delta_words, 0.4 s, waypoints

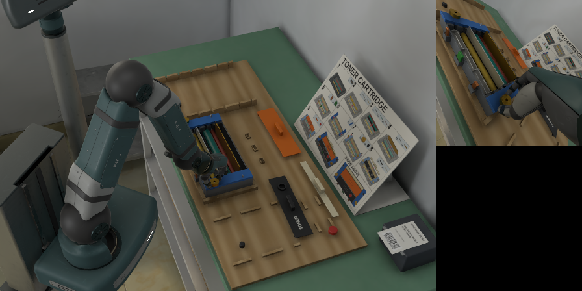R -14 1306 1157, 0 100 2, 71 -1 70, 15, tips 15 27 124, 15 68 125, 6 45 71. Base. Camera 1386, 0 71 71, 100 0 0

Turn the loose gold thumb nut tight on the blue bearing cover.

R right 0 tipaway 0 close 10t483507500i517493500m500500500
